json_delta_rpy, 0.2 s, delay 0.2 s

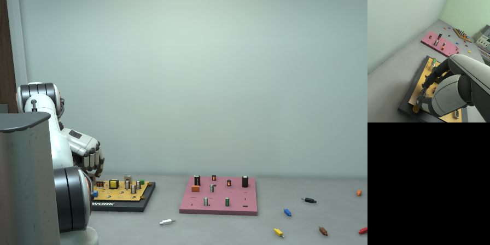R 776 201 66, 17 -6 -98, 2 -100 6, 7, tips 31 46 177, 32 90 179, 8 57 91, -14 53 83, -30 54 77. Base. Camera -658 -344 593, 96 14 -23, 13 -99 -3

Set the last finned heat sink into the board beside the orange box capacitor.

{"arm": {"position": {"x": -0.5, "y": -1.2, "z": 0.4}, "grip": 0.00}}
